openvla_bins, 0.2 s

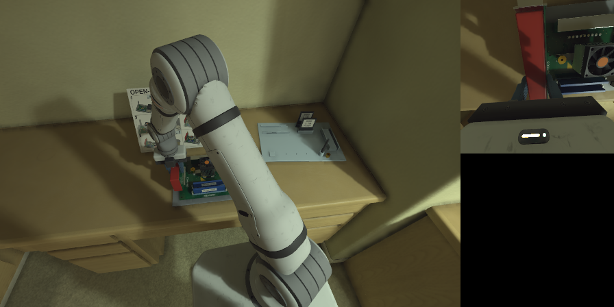R -218 66 826, 0 64 77, 99 -10 8, 37. Camera 779, 0 -64 -77

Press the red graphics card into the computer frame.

128 122 121 128 128 128 1
